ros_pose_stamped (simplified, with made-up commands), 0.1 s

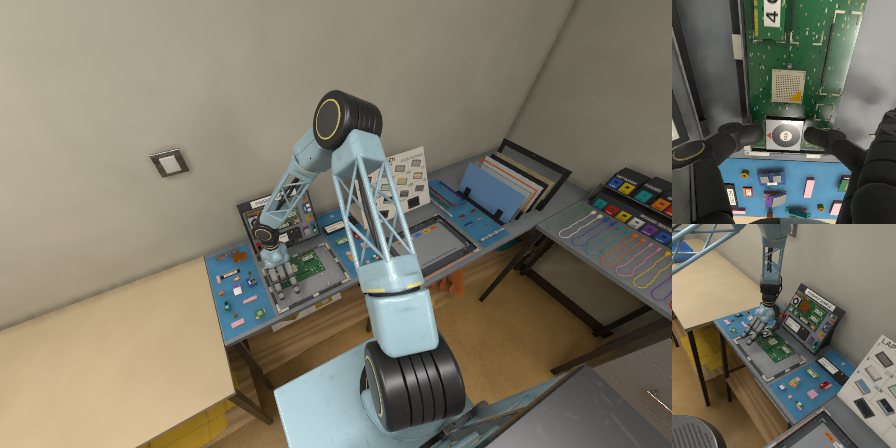R 649 119 26, 0 1 -100, -100 -5 0, 49, tips 0 -37 158, 30 123 158, 0 35 161, -30 121 160. Base. Camera 12 168 935, 62 -30 -72, -44 -90 0
pose: {position: {x: 0.6485, y: 0.1193, z: 0.0261}, orientation: {x: -0.723, y: 0.691, z: 0.003, w: 0.005}}
gripper: {position: 0.0492}
thumb: {thumb_x: 0.0000, thumb_y: -0.0374, thumb_z: 0.1585}
index: {index_x: 0.0303, index_y: 0.1235, index_z: 0.1581}
middle: {middle_x: 0.0000, middle_y: 0.0351, middle_z: 0.1608}
ring: {ring_x: -0.0303, ring_y: 0.1210, ring_z: 0.1603}
base: {forward: 0.0000, left: 0.0000, turn_left: 0.000}

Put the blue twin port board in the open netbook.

pose: {position: {x: 0.6482, y: 0.1218, z: 0.0274}, orientation: {x: -0.723, y: 0.691, z: 0.003, w: 0.005}}
gripper: {position: 0.0442}
thumb: {thumb_x: 0.0000, thumb_y: -0.0339, thumb_z: 0.1575}
index: {index_x: 0.0303, index_y: 0.1257, index_z: 0.1563}
middle: {middle_x: 0.0000, middle_y: 0.0316, middle_z: 0.1598}
ring: {ring_x: -0.0303, ring_y: 0.1250, ring_z: 0.1563}
